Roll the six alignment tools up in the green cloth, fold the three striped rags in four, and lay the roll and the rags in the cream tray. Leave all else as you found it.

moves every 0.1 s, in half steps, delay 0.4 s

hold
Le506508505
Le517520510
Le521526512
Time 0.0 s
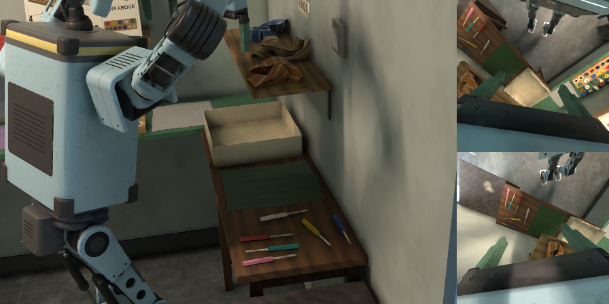C527 R490618627500600500431500572110e477585555 L443616689499600500430499572110e386579738

Le517520508
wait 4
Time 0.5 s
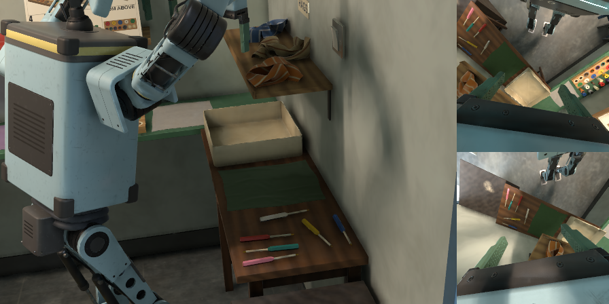C527 R490618627499600499431500572110e477586555 L443616689499600500431500572110e389583740

hold
B500500499
B500500491
B500500479
B500500466
B500500454
B500500444
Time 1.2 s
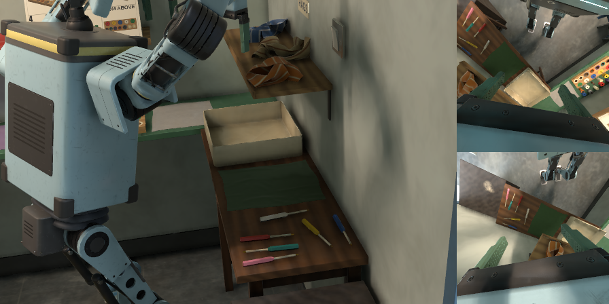C527 R490618627500600500431500572110e476585554 L443616689499600500431500572110e390583740

B500500436
B500500430
B500500426
B500500425
B500500426
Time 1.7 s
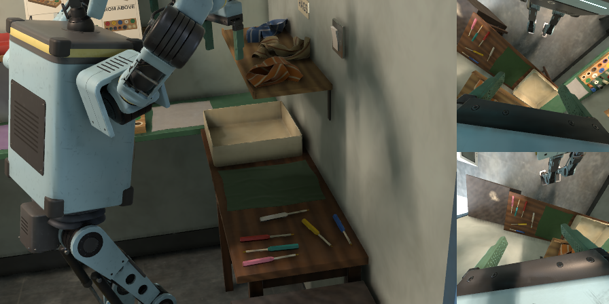C527 R486618613499600500441500581110e464585542 L449616680499600500441500581110e403583738

B500500429
B500500434
B500500442
B500500453
B500500464
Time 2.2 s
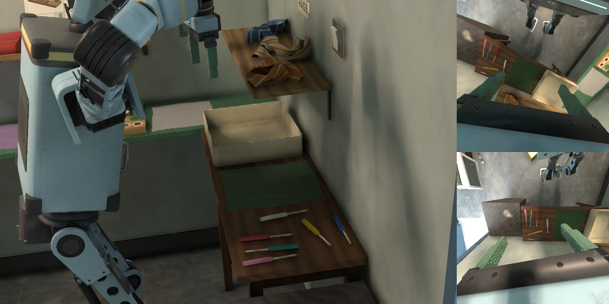C527 R472618583499600500468500595110e427586522 L457616659499600500468499595110e432583727

B500500476
B500500489
hold
hold
R502502500 L502502500 B500500500
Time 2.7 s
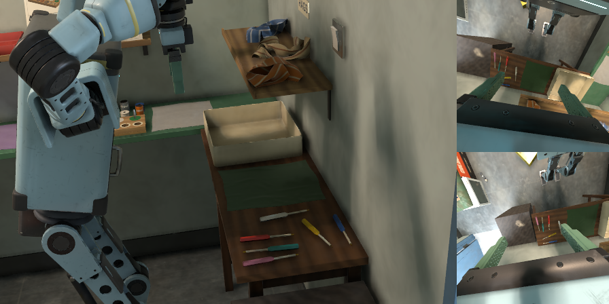C527 R460618568499600500486500599110e406586516 L458616645499600501486499599110e445583718

R504512500500500502500e506512499 L504512500500500502500e508512501
R504524500e512526497 L504526500e518528502
R504534500500500502500e517542496 L506536501500500502500e534554498
R502534500e513550493 L510544501500500504500e543568497
R498536500e513556493 L520562502499500510500e544578499
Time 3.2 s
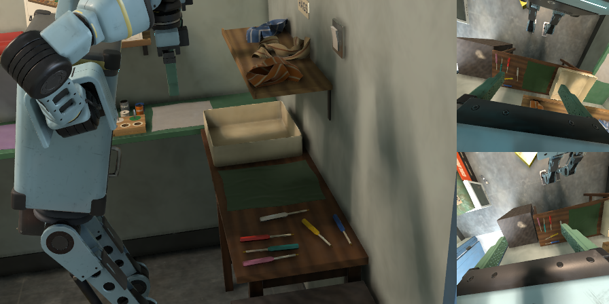C527 R459618567499600500487500599110e406585516 L459616644499600500487500599110e446583717

R498532500e509554495 L522566502499500512500e538572502
R496530500e506548497 L520562502499500510500e530564503
R496522500500500498500e502538496 L514546502499500506500e522548502
R496512500e500526496 L508530501500500504500e514532502
R496504500 L502514500
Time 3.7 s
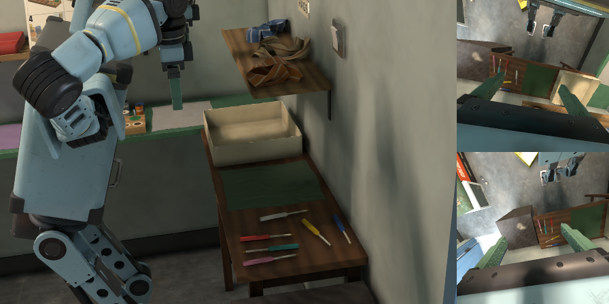C527 R460628567498600500487500599110e409597515 L462628645494600500487500599110e455598718

R498500500500500500500
hold
hold
hold
L499516510500492500496e494494515
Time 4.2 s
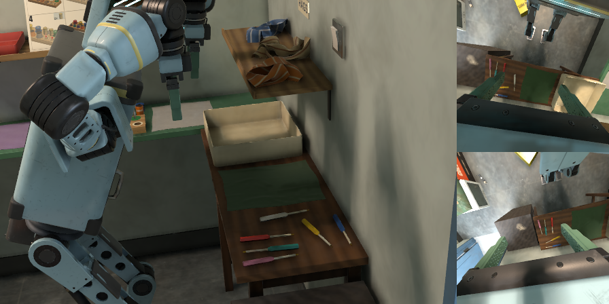C527 R459632567499600500487500599110e410605514 L465639645488599499487500599110e460610718

L498532520500484500489e486488533
R500502502 L498548532500474500500e489498547
L497560540502466498494
L499566542502464498500
L499566542500464500494
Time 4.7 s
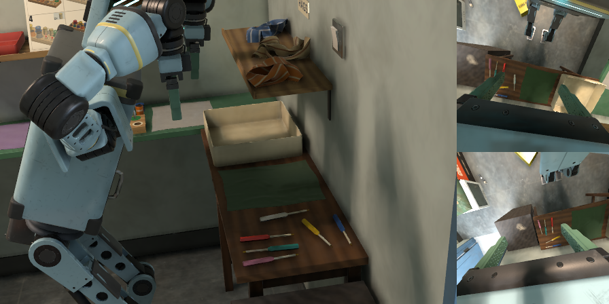C527 R459632567499600500487500599110e410605514 L465640646489599499485499599108e460609719

L499564542498464500500
L499560540498466500494
L499558540500466500500e487516547
L501558540500466500495e485516547
L502556538498468500500e485520547
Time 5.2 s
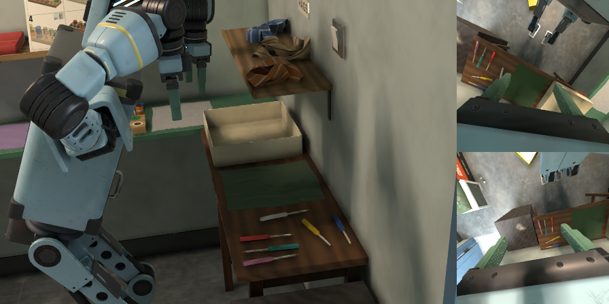C527 R459633567499600500487500599110e410605514 L464656656490599497457499590087e458612734

R500500500 L502556538498468500495
L504554539498468500500
L504552537498468502495
L504550537496468502500
L506548537494466501496
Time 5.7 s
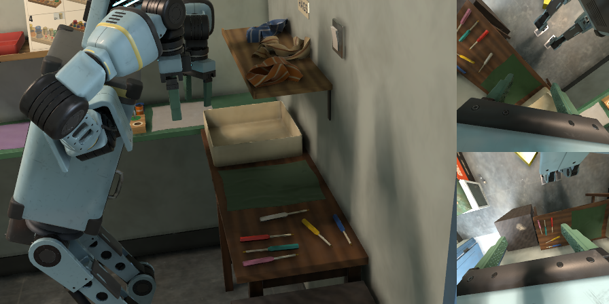C527 R459633567499600500487500599110e410605514 L464672667492599493430500572076e454618747

L508548537494466501500
L510548535494466501496e473524541
L510546533492466501500
L510544533492466501496
L510542533490466503500
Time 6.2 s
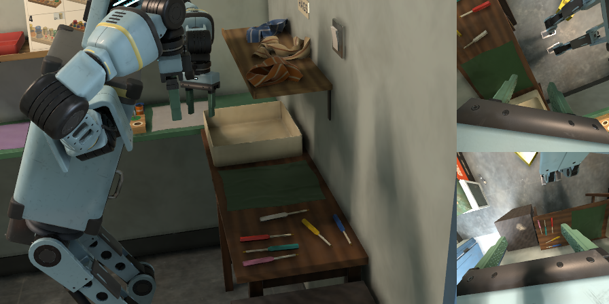C527 R459633567499600500487500599110e410605514 L465686677494599487412501547062e450626759

L512542536490466503497
L514542534490466503500
L515538532488466501500
L513530526490472501500
L510522519494480501500
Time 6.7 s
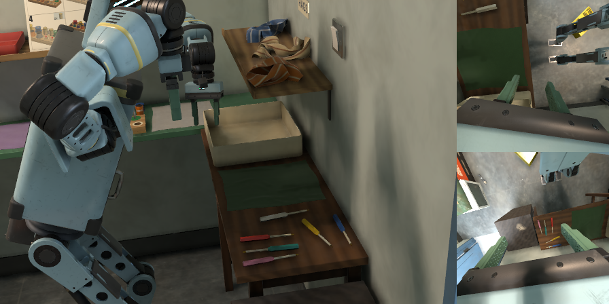C527 R459633567499600500487500599110e410605514 L468700687498597477401501513051e440637772

hold
L502502502498496500500
hold
hold
hold
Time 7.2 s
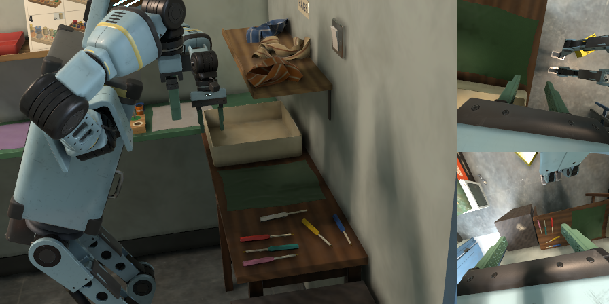C527 R459633567499600500487500599110e410605514 L472708694503595470401500488051e433643778

R502502498500502500500
R502502496500506500500
R505504492502510498500
R510508487502514498500
R512512483502520498500
